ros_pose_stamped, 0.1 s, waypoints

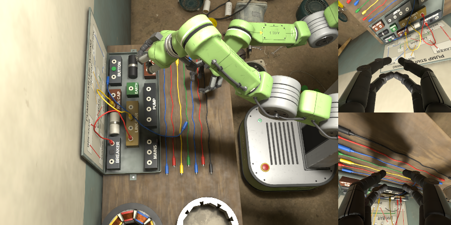R 506 -68 85, 43 25 -87, -51 86 0, 35, tips 18 -26 147, 18 25 147, -18 26 147, -18 -25 147. L 676 -14 401, 50 -29 -82, 50 86 0, 13, tips 18 15 147, 18 -14 147, -18 -8 145, -18 5 144. Base. Camera 609 462 1274, 1 -33 -94, -100 2 -2
right_pose: {position: {x: 0.5056, y: -0.0679, z: 0.0854}, orientation: {x: -0.253, y: 0.932, z: 0.068, w: 0.250}}
right_gripper: {position: 0.0353}
right_thumb: {thumb_x: 0.0184, thumb_y: -0.0258, thumb_z: 0.1469}
right_index: {index_x: 0.0184, index_y: 0.0255, index_z: 0.1467}
right_middle: {middle_x: -0.0184, middle_y: 0.0256, middle_z: 0.1466}
right_ring: {ring_x: -0.0184, ring_y: -0.0251, ring_z: 0.1471}
left_pose: {position: {x: 0.6756, y: -0.0139, z: 0.4009}, orientation: {x: 0.248, y: 0.920, z: -0.078, w: 0.293}}
left_gripper: {position: 0.0131}
left_thumb: {thumb_x: 0.0184, thumb_y: 0.0147, thumb_z: 0.1468}
left_index: {index_x: 0.0184, index_y: -0.0144, index_z: 0.1469}
left_middle: {middle_x: -0.0184, middle_y: -0.0076, middle_z: 0.1453}
left_ring: {ring_x: -0.0184, ring_y: 0.0052, ring_z: 0.1445}
base: {forward: 0.0000, left: 0.0000, turn_left: 0.000}

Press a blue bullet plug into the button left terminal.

right_pose: {position: {x: 0.5063, y: -0.0685, z: 0.0855}, orientation: {x: -0.253, y: 0.932, z: 0.068, w: 0.249}}
right_gripper: {position: 0.0354}
right_thumb: {thumb_x: 0.0184, thumb_y: -0.0259, thumb_z: 0.1469}
right_index: {index_x: 0.0184, index_y: 0.0256, index_z: 0.1466}
right_middle: {middle_x: -0.0184, middle_y: 0.0257, middle_z: 0.1465}
right_ring: {ring_x: -0.0184, ring_y: -0.0252, ring_z: 0.1470}
left_pose: {position: {x: 0.6711, y: -0.0059, z: 0.3818}, orientation: {x: 0.248, y: 0.920, z: -0.078, w: 0.292}}
left_gripper: {position: 0.0129}
left_thumb: {thumb_x: 0.0184, thumb_y: 0.0137, thumb_z: 0.1468}
left_index: {index_x: 0.0184, index_y: -0.0148, index_z: 0.1471}
left_middle: {middle_x: -0.0184, middle_y: -0.0116, middle_z: 0.1463}
left_ring: {ring_x: -0.0184, ring_y: 0.0092, ring_z: 0.1455}
base: {forward: -0.0003, left: 0.0000, turn_left: 0.000}
